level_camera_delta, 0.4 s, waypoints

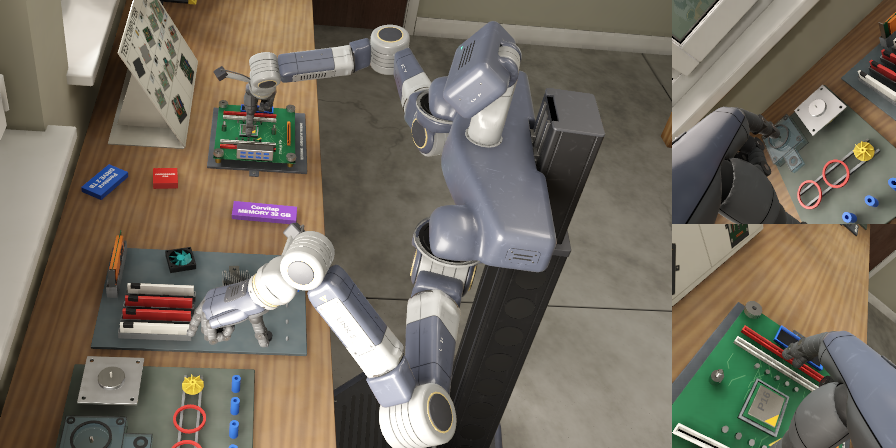R -84 1229 1770, -7 100 -5, -4 5 100, 96, tips 16 -12 123, 24 105 124, 7 104 125, -10 40 66, -22 39 60. L -61 1042 887, -1 100 -1, 100 1 -8, 72, tips 15 13 123, 15 -106 123, 6 -43 74, -10 -40 66, -21 -39 59. Base. Camera 1293, 7 66 75, 99 -11 0

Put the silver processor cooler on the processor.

R500488495500496500499t499509501i500493501m500497500r500500500l500500499 L500500500500500500501t500500500i500499500m500500500r500500500l501500499 B500500500
